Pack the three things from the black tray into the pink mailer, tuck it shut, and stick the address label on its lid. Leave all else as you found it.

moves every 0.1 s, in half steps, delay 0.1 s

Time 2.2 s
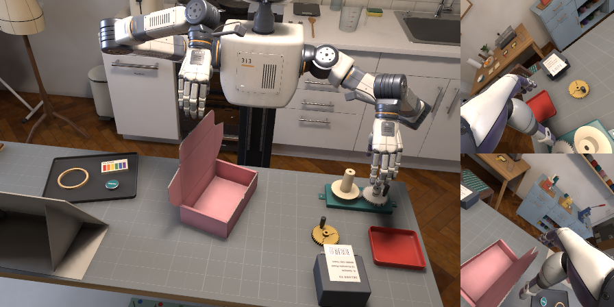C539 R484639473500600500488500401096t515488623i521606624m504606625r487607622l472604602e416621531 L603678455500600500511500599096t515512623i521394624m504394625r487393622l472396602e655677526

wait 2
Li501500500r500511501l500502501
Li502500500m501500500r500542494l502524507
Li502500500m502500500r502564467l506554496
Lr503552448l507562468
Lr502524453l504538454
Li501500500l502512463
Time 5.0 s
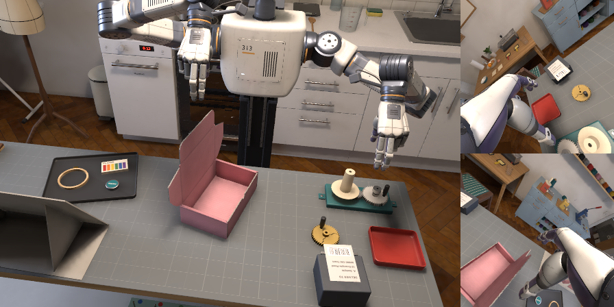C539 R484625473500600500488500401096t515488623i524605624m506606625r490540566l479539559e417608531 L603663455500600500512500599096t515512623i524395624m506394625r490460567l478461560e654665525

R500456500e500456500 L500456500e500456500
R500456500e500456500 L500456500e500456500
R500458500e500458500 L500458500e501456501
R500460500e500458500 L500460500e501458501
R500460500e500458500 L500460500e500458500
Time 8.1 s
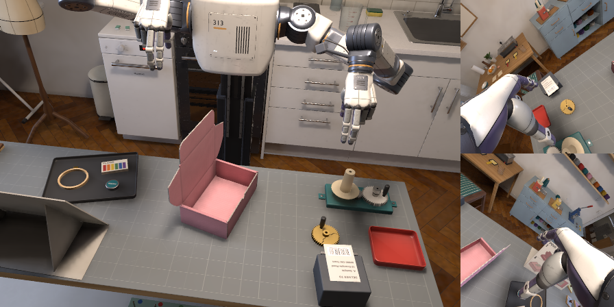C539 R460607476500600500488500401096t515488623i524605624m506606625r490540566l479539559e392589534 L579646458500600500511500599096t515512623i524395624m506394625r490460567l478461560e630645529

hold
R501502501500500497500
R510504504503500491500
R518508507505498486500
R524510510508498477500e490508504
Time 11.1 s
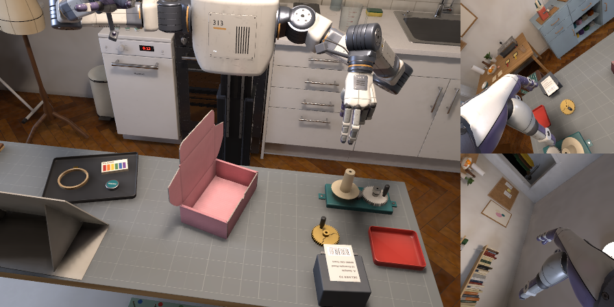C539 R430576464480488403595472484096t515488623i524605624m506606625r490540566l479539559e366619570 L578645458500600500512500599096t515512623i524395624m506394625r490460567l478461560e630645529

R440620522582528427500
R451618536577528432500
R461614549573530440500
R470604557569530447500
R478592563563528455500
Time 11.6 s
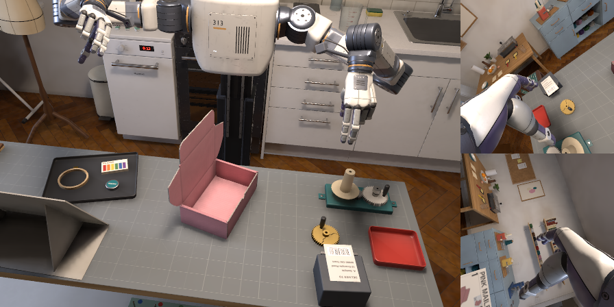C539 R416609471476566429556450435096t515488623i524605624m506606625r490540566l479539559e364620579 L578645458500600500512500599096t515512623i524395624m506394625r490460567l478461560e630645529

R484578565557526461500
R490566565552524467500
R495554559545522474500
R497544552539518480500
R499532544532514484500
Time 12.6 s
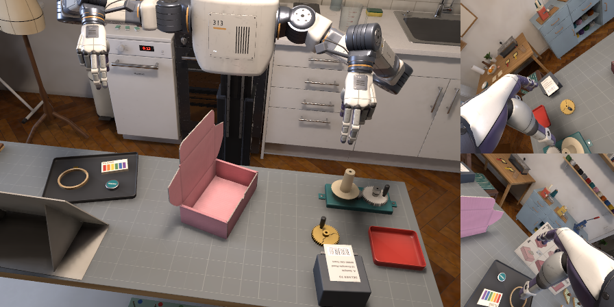C539 R413635498501600491514491401096t515488623i524605624m506606625r490540566l479539559e364621588 L578645458500600500512500599096t515512623i524395624m506394625r490460567l478461560e630645529

R499500499
hold
L492508500500506500500t500492501i500511501m500508500
L463528498500528500500t500488501i500515501m500512500
L436550494500548500500t500487501i500514500m500512500
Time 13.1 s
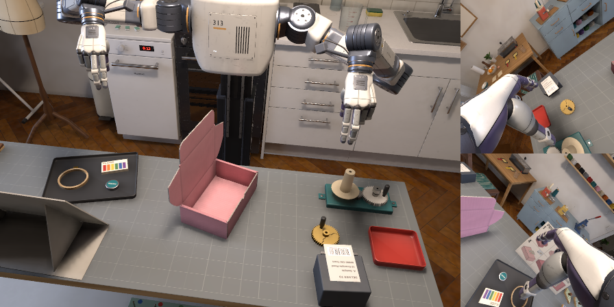C539 R413635498502600492515491401096t515488623i524605624m506606625r490540566l479539559e364621588 L578646458500600500513500599096t515511623i524397625m506395625r490460567l478461560e630645529

L424562493500558500500t500488500i500511500m500512500
L421564493500560500500t500487500i500512500m500512500
L422564494500560500500t500487500i500513500m500512500
L424562495500558500500t500488500i500505500m500512500
L422562494499560501500t500496500i500505500m500505500
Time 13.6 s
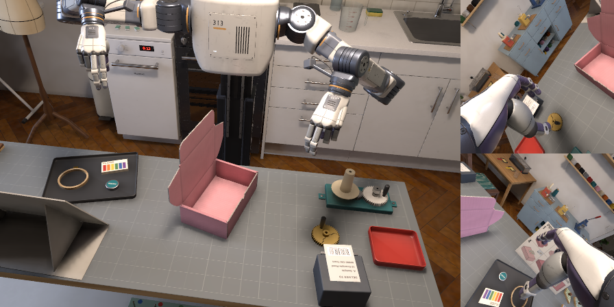C539 R413635498501600492515491401096t515488623i524605624m506606625r490540566l479539559e364621588 L560660457501600500557500582057t515490624i524420625m506416625r490460567l478461560e624654525

L422562494500560503500t500497500m500505500
L424564493501558501500t500501500i500501500m500501500
L424564493500558500500t500491499i499504499m500506499r500499498l501500498
L424566493499560501500t500499500i500501500m500501500r500500499l501500499
L426566495499560501500t501489498i499506499m500506498r500499498l501500498
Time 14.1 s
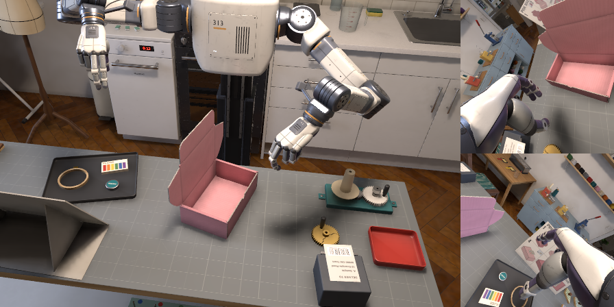C539 R413635498501600492515491401096t515488623i524605624m506606625r490540566l479539559e364621588 L541676455500600501590499544044t515483624i524424625m506424625r490460566l478461560e612662518

L429570495500560500500t500502500i500499500m500499500r500500501l500500501
L431570494500560500500
L431572494500560500500l500500501
L432572495499558501500
L433572497497558500500
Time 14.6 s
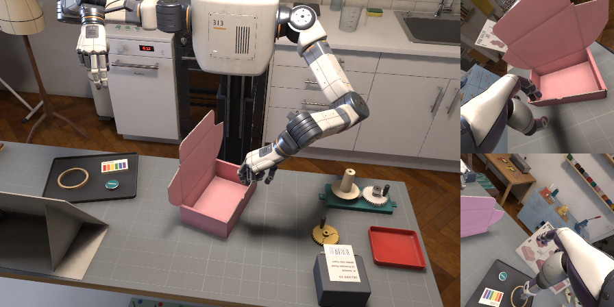C539 R413635498501600492515491401096t515488623i524605624m506606625r490540566l479539559e364621588 L522694454500600501600500492041t515481624i523426625m506425625r490460566l479461560e595668509

L441562495497552500500
L465538496500532500500
L487512499500512500500
L501500501
hold
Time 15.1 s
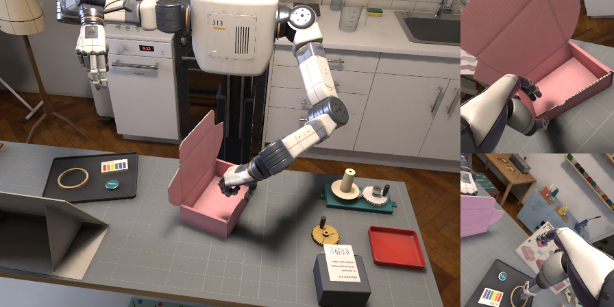C539 R413635497502600492515491401096t515488623i524605624m506606625r490540566l479539559e364621588 L511706453500600501591500459042t515482624i523425625m506425625r490460566l479461560e579668503

hold
hold
L501518496t500495500i500504500m500504500
L506532494
L506540494m500504500
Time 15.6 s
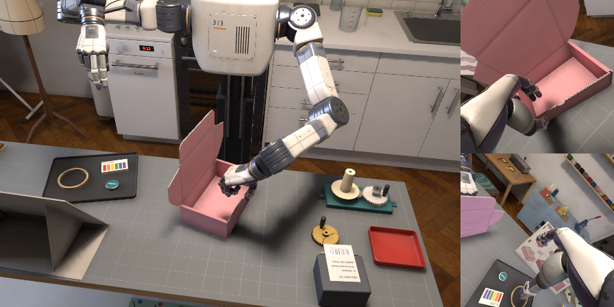C539 R413635498502600492515491401096t515488623i524605624m506606625r490540566l479539559e364621588 L511707453500600500591500459040t515481624i523426625m506425625r490460566l479461560e580668503

L504536496t500496500i500503500m500504500
L501534499i500503500m500504500
L500530500t500497500i500503500m500504500
L499520501t500497500i500503500m500504500
Lt500497500i500503500m500504500
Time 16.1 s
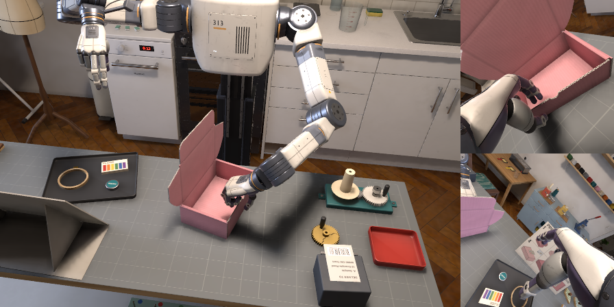C539 R413635498502600492515491401096t515488623i524605624m506606625r490540566l479539559e364621588 L512716452500600500591500459028t515475624i523432625m506432625r490460566l479461560e578671505

Lt500497500i500503500m500504500
Lt500497500i500503500m500504500
Lt500496500i500503500m501504500
Li500503500m501504500
Lt500502500i500498500m500504500
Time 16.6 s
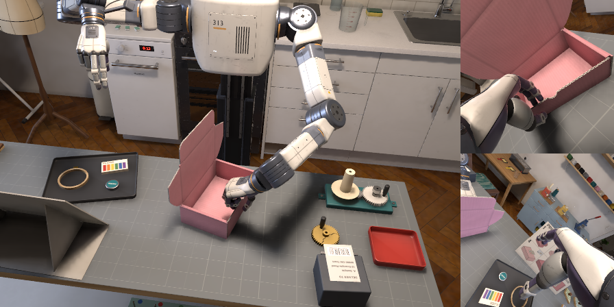C539 R413635498502600492515491401096t515488623i524605624m506606625r490540566l479539559e364621588 L512717452500600500591500459018t515470624i523436625m506438625r490460566l479461560e578671505

Lm500504500
Lm500504500
Lm500502500
Lt500493499i500502500m500502499r500500499l500500499
L501500501500496500500t501483496i499507499m499505497r500500497l500500497
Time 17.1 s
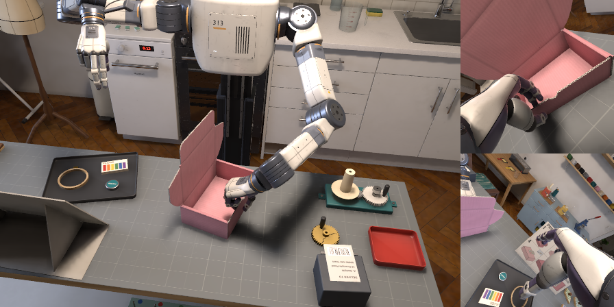C539 R413635498502600491515491401096t515488623i524605624m506606625r490540566l479539559e364621588 L512717452500600500591500459018t515472624i523434625m507444625r490460566l479461560e578671505

L507498507500484500500t502474491i499512497m499510494l501500497
L512496514500470500500t503476490i499512496m499511494r500500497l501499497
L514496520500462500500t502482493i499509497m499511495r500500497l501499498
L516498521500460500500t502485494m499513494l501499498
L514500522500460500500t502484493m499514493r500500497l500500498
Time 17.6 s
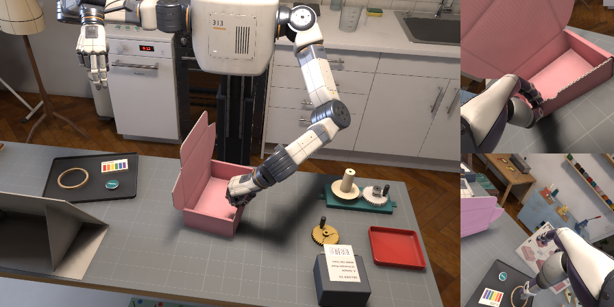C539 R413635498502600492515491401096t515488623i524605624m506606625r490540566l479539559e364621588 L514716455500600500597500475000t516458621i523445623m506445624r490460562l479460556e585674509

L512500522500460500500t502482492i499507498m500515493l500500498
L507500524500460500500r500499497l500500498
L507500524500460500500
L506500525500460500500t501480491i499509496m503511494r500499498l500499498
L505500527500460500500
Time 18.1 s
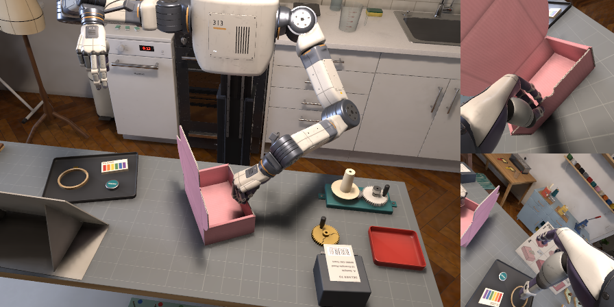C539 R413635498502600492515491401096t515488623i524605624m506606625r490540566l479539559e364621588 L516716460500600500600500510000t517459622i523444624m502450623r490459558l479460553e595679519

L503500528500460500500
L500500528500460500500i499508497r500499499l500499499
L499500527500460500500
L496500527500458500500
L493500527500460500500t499480491m503511494r499499499
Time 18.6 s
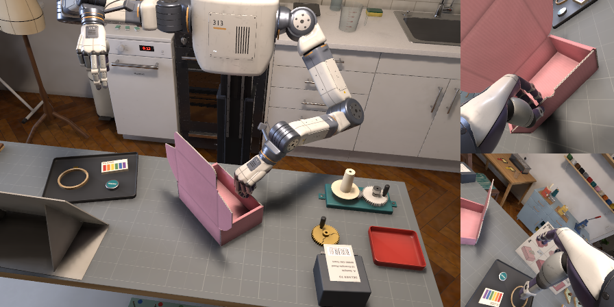C539 R413635498502600492515491401096t515488623i524605624m506606625r490540566l479539559e364621588 L517716467500600500590500543000t517459622i523445623m502450623r490458557l478458551e601683527

L492500528500460500500
L489500528500460500500
L489500528500460500500
L488500527500460500500m499511494r500499500
L485500527500460500500
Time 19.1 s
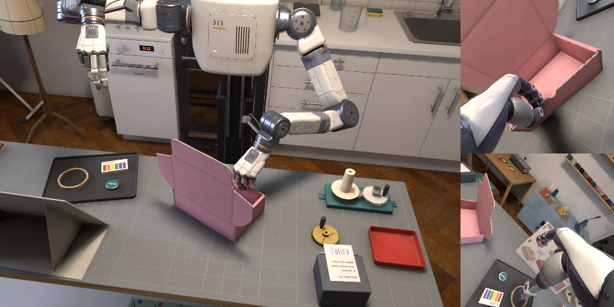C539 R413635498502600492515491401096t515488623i524605624m506606625r490540566l479539559e364621588 L515716474500600500570500572000t516459622i523445623m506449624r490458556l478458551e599689535

L483502526501460499500
L482500524501460499500
L479500524500460500500
L478500523500460500500
L476502522501460499500
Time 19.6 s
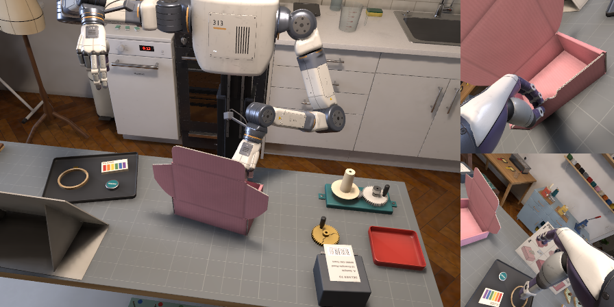C539 R413635498502600492515491401096t515488623i524605624m506606625r490540566l479539559e364621588 L511716480499600500541500591000t516460622i523446623m508448625r490457556l478458551e590697541

L475502520501460499500
L473502519499460499500
L475502517499462499500e444514509
L485502510500476500500
L493502504501490499500
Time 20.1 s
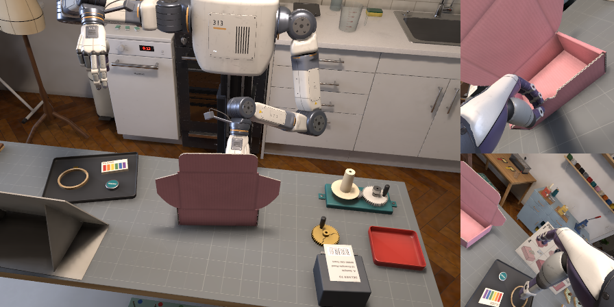C539 R413635498501600492515491401096t515488623i524605624m506606625r490540566l479539559e364621588 L505716485500600499507501600000t516460622i523446623m508448624r490457556l478458551e575703544

hold
hold
hold
R489534503500510500500t500511501i500485501m500488500 Lt499489496i499503499m498506497
R477568503501518501500 Lt501500500i500501500m500501500
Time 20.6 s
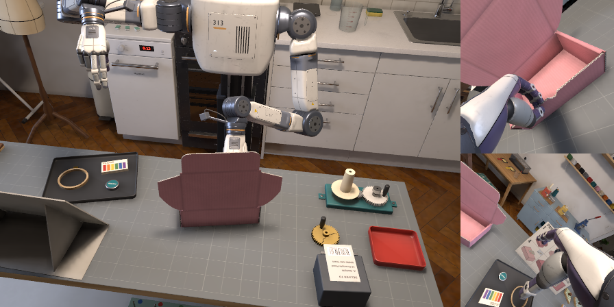C539 R413635498502600492515491401096t515488623i524605624m506606625r490540566l479539559e364621588 L504717486500600500502500600000t516460622i523446623m508448624r490457556l478458551e573703544

R472586506503522500500t500513501i500487500m500488500 Lt500502500i500498500m500498500
R470586505503522500500t500512500i500490500m500488500 L500496500t500504500i500496500m501496500
R472586503503522500500t500513500i500488500m500488500 L500482500t499511501i501488501m502485500r500501502l500501501
R472586503501522501500t500512500i500488500m500488500 L501466499t498518501i501484502m500483500r500500504l501502505
R472584503501522501500t500511500i500488500m500488500 L504456499t499513501i500489501m500485500r500501504l500501503
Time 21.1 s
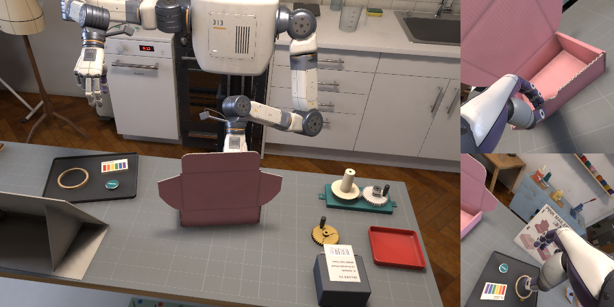C539 R406655499500600494497494400063t515507624i524584626m506587625r490540566l479539559e365622596 L504715486500600500503500600008t517465623i523441624m509443625r490457556l478458551e572703544

R470586505503522500500t500510500i500489500m500488500 L513454496499502501500m498493500l501502506
R472586506501522499500t500509500i500495500m500489500 L539450488499508501500t500501500i500498500m498497500r500503504
R473586505501524499500t500509500i500496500m500495500 L570446479497514500500r500502504
R475582503501522501500t500503500i500498500m500496500 L590446473497518500500r500501504l500500502
R473584502501522501500t500503500 L596448470497518500500e586470486
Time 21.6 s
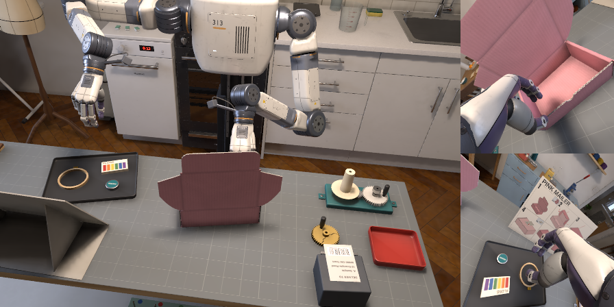C539 R399677500499600496478496403033t515522625i524570626m506570625r490540566l479539559e365622599 L511703484500600499507501600035t516478624i524429625m507428625r490460563l479461558e576700540

R469584503503522500500t500505499i500496499m500496499 L596450470497518500500r500500502
R468584505501524499500t500501500i500499500m500499500 L597450472497518500500
R465582505501524499500 L596450473497520500500
R463582506503522500500t500499500i500502500m500501500 L597450472497520500500
R458580506503522500500i500501500 L597450472499518501500
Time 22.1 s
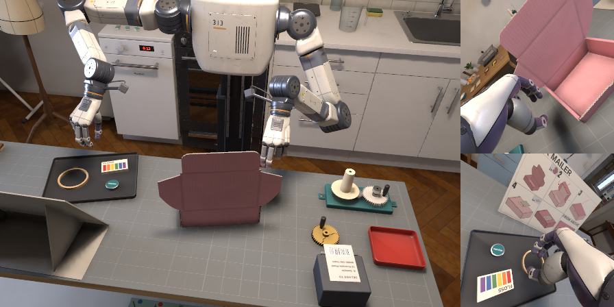C539 R391698501499600497459497409027t515526624i524567625m506567625r490540566l479539559e364624595 L536690477499600496524504597035t516478624i524428625m507428625r490460566l478461559e598692539

R455578506503522500500 L599452470499518501500
R451574508501522499500 L597452472497518503500
R453568508501520499500 L596450473496518501500
R466544506500514500500 L596450473496518501500
L597450472497518500500e543462508
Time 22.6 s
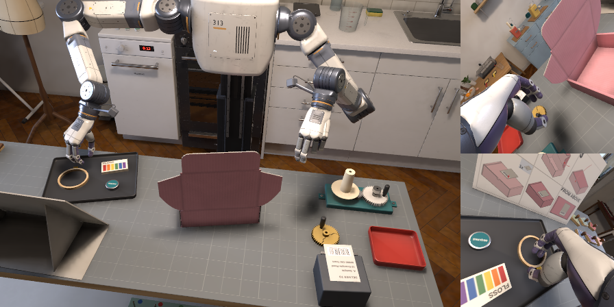C539 R380717503500600500443500418028t515525624i524568625m506568625r490540566l479539559e364628590 L560678469497600494539506592035t516478624i524428625m507428625r490460566l478461559e616681542

L597452472499518501500e534464502
L592454472499518501500e527466498
L559468482e518476498
L523488494
L500500500500500500500
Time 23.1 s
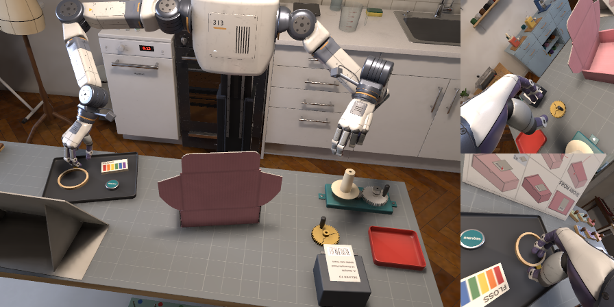C539 R378719503500600499440500420028t515525624i524568625m506568625r490540566l479539559e364629589 L582666463495600493552509585035t516478624i524428625m507428625r490460566l478461559e624672543

hold
hold
hold
hold
L501502499
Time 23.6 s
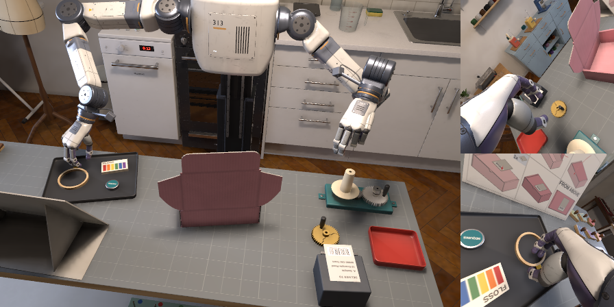C539 R378719503500600500440500420028t515525624i524568625m506568625r490540566l479539559e364629589 L582666463495600493552509585035t516478624i524428625m507428625r490460566l478461559e624672543

hold
hold
hold
R500522497
R499542496
R500544497
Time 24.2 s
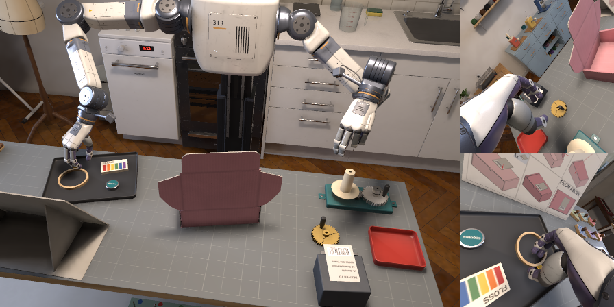C539 R378722503500600500440500420028t515525624i524568625m506568625r490540566l479539559e364629589 L582666463495600493552509585035t516478624i524428625m507428625r490460566l478461559e624672543

R499534499
R500528500
R501526501
R501516501
hold
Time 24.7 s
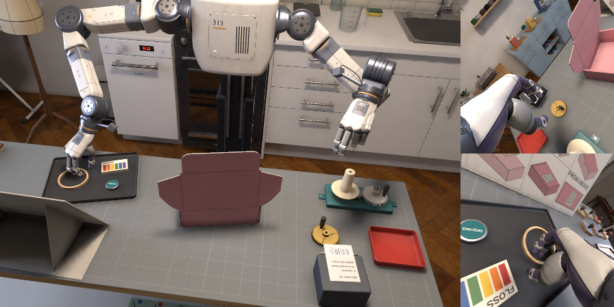C539 R378730502500600499440500420028t515525624i524568625m506568625r490540566l479539559e364633584 L582666463495600493552509585035t516478624i524428625m507428625r490460566l478461559e624672543

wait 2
Rt500504500i500495500m500496500
hold
Ri500495500m500496500
Rt500504500i500495500m500496500
Rt500504500i500495500m500496500
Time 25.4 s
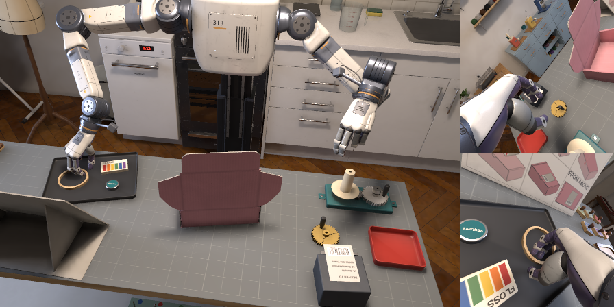C539 R378730502500600499440500420022t515527624i524564625m506564625r490540566l479539559e365633584 L582666463495600493552509585035t516478624i524428625m507428625r490460566l478461559e624672543

Rt500505500i500495500m500496500
Rt500505500i500494500m500495500
Rt500506500i500494500
R496504499t500506500i500494500m500495500
Rt500507499i500494499m500495500
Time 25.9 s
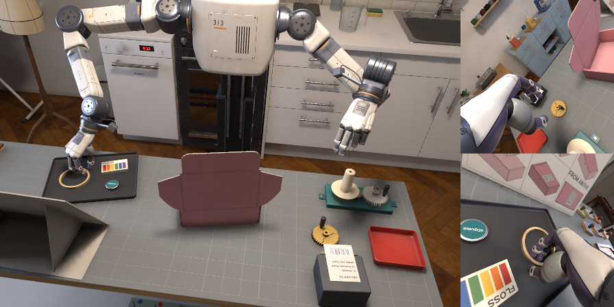C539 R378729503500600500440500420012t515530625i524556626m506558625r490540566l479539559e364633584 L582666463495600493552509585035t516478624i524428625m507428625r490460566l478461559e624672543

Rt500508499m500495500
Rt500508499m500496500
Rt501509497i499497499m500498498r500501499
Rt502517494i498493497m500494496r500500497l501501498
Rt503523491i497490496m499491494
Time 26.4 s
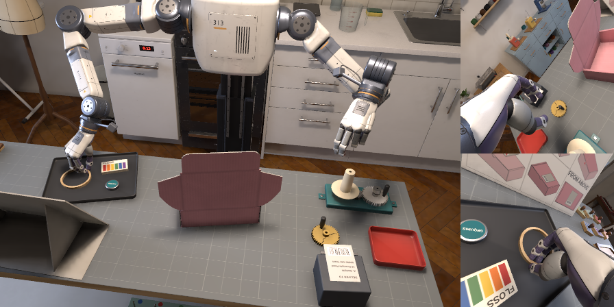C539 R378729502500600500440500420003t515534625i524552625m506553626r490540566l479539559e364633584 L582666463495600493552509585035t516478624i524428625m507428625r490460566l478461559e624672543

Rr500500497l501501497
Ri497489496m499490495r500500497
R500504500r500500497l500500498
Rr500500497l500500498
hold
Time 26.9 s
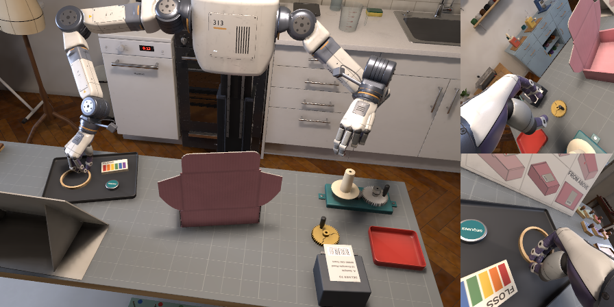C539 R378730502500600499440500420001t515535624i525550625m506553625r490540562l479540556e364633584 L582666463495600493552509585035t516478624i524428625m507428625r490460566l478461559e624672543

Rr500501497l500501498
hold
Rr500501497l500501498
hold
hold
Rr500501499l500501499
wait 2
R500494500i496490495r499502499
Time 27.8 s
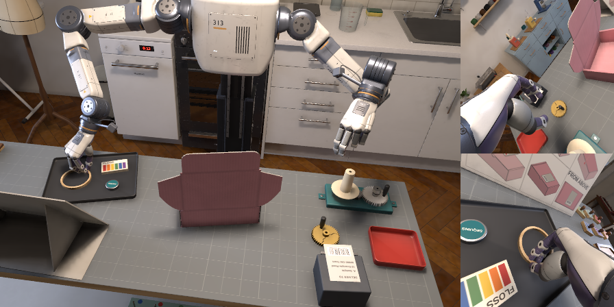C539 R378730502500600499440500420001t515535624i525550625m506553625r490542556l478542551e364633584 L582666463495600493552509585035t516478624i524428625m507428625r490460566l478461559e624672543

R501476499
R521456493501488501500
R555444484501468501500
R583442475500450500500
R596444470500442500500
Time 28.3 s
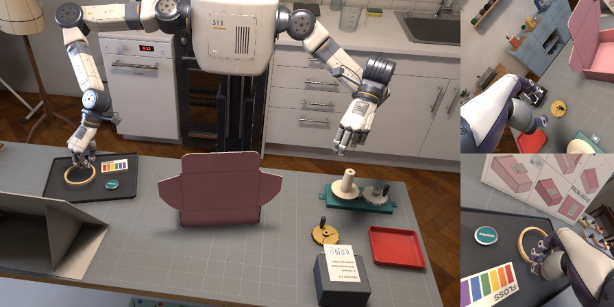C539 R385721500499600500452500412001t515535624i524550625m506553625r489543556l478542551e364631586 L582666463495600493552509585035t516478624i524428625m507428625r490460566l478461559e624672543

R597446469500440500500
R597448469501440499500
R600450469500440497500
R601454470499440499500e502500458
R603462469500440500500e505502443
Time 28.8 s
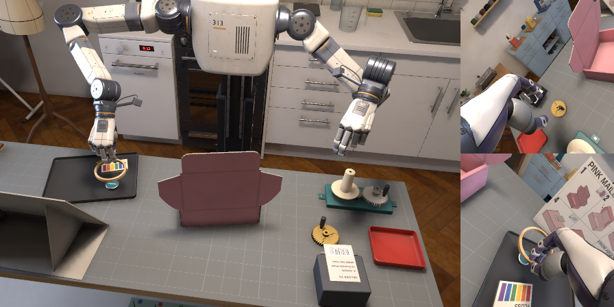C539 R410708493500600500502500400001t515535624i524550625m506553625r489543556l478542551e364631582 L582666463495600493552509585035t516478624i524428625m507428625r490460566l478461559e624672543

R604472467500440500500e509510433
R607486467501440499500
R608494466500440500500
R608498466500440500500
R611502466499440499500
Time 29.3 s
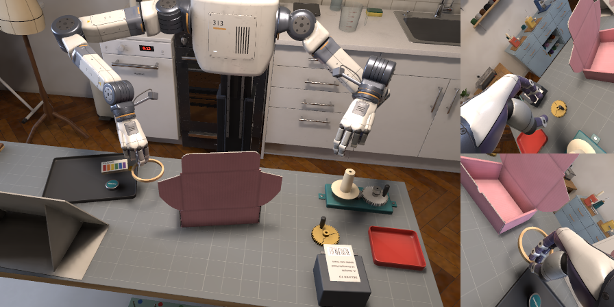C539 R437703484499600500552501415001t515535624i524550625m506553625r489543556l478542551e367634565 L582666463495600493552509585035t516478624i524428625m507428625r490460566l478461559e624672543

R611502466499440499500
R611504466500442500500e555512397
R611504466500442500500e564508397
R611504466500440500500
R610504467500440500500t504522492
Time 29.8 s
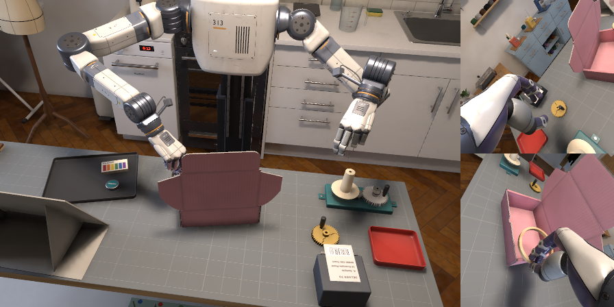C539 R465704476499600500588501452001t515535624i524550625m506553625r489543556l478542551e380638539 L582666463495600493552509585035t516478624i524428625m507428625r490460566l478461559e624672543

R611502466499440499500
R611502466499440499500
R610504467500440500500
R587502473499454499500e600516441
R546500487499476499500e552500470
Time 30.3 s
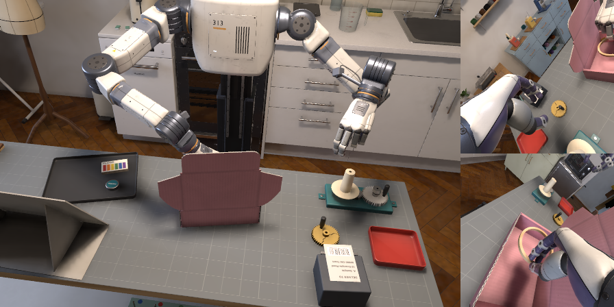C539 R493704467499600501600501502001t515536624i524550625m506553625r489543556l478542551e405644517 L582666463495600493552509585035t516478624i524428625m507428625r490460566l478461559e624672543

Re513498493
hold
R497498500
R500506500
R501536499
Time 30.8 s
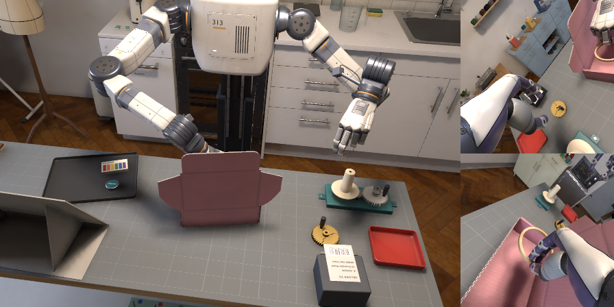C539 R496704466500600500600500508001t515536624i524550625m506553625r489543556l478542551e411645513 L582666463495600493552509585035t516478624i524428625m507428625r490460566l478461559e624672543

R501568501500498500500
R499582501
R499578501
R499568501e516530504
R501558501e514524503
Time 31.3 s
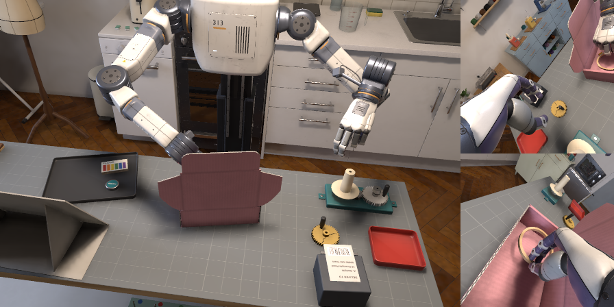C539 R496721466500600500600500509001t515536624i524550625m506553625r489543556l478542551e414653515 L582666463495600493552509585035t516478624i524428625m507428625r490460566l478461559e624672543

R500542500
R500532500
hold
R500504500
R500500500
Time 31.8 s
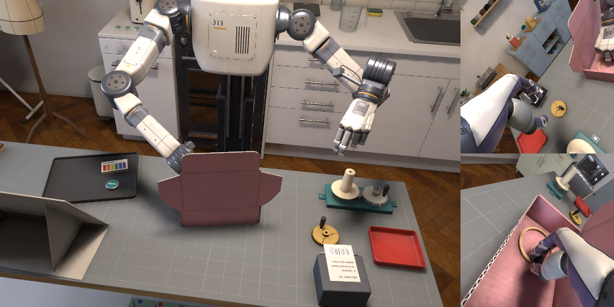C539 R496729466500600500600500509001t515536624i524550625m506553625r489543556l478542551e417658515 L582666463495600493552509585035t516478624i524428625m507428625r490460566l478461559e624672543

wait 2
Rt502511497i498495498m499495498
R500496500t500501500i500499500m500499500
R500480500t500498500i500502500m500502500
R497464500t500496500i500505500m500504500
R483448503500508500500t500491499i501516501m500512499r500499502l500499501
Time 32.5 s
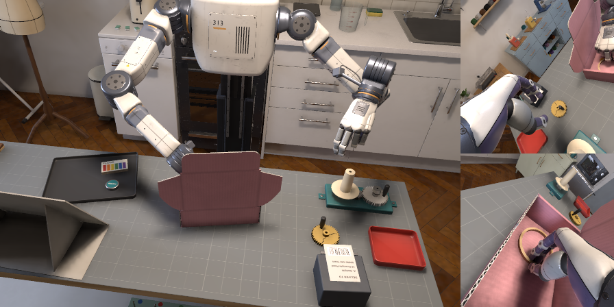C539 R496728466500600500600500509004t515534625i525552626m506554625r489543556l478542551e416657515 L582666462495600493552509585035t516478624i524428625m507428625r490460566l478461559e624672543

R465440508501518499500t500479499i501528500m500523500r501496504l501497503
R442432511500530500500t500479499i500521500m500521500r500499505l500499503e423450525
R427428515500538500500t500485500i499517499m500518500r500499503l501499505e410444538
R417424520500542500500m500509500r500501505l501499504e407444549
R415426521503544500500i499505500l501499504e412444556
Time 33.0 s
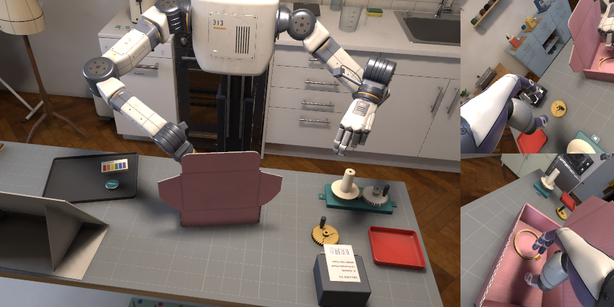C539 R485713468500600499600500490052t515512624i525578626m506579625r490541560l478540555e401647520 L582666462495600493552509585035t516478624i524428625m507428625r490460566l478461559e624672543

R413430518503546500500
R410438518501546499500r500500502l500500502 L500500500
R403450520500546500500
R394466523501546501500r500499501
R390484524501546501500r500499501
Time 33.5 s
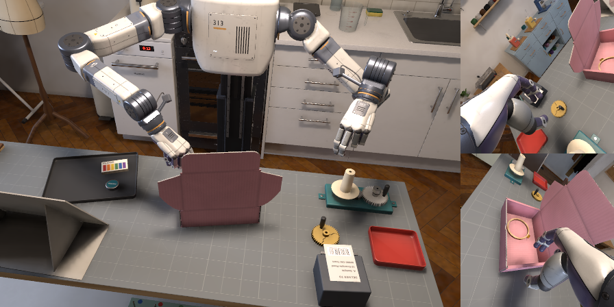C539 R463696473500600500588500453059t515510624i524584626m506583625r490541565l479539559e381635537 L582667462495600493552509585035t516478624i524428625m507428625r490460566l478461559e624672543

R390500524500546500500
R394518523500546500500e459488588
R397532523501546501500e469488578
R401548521501546501500
R406562520500546500500
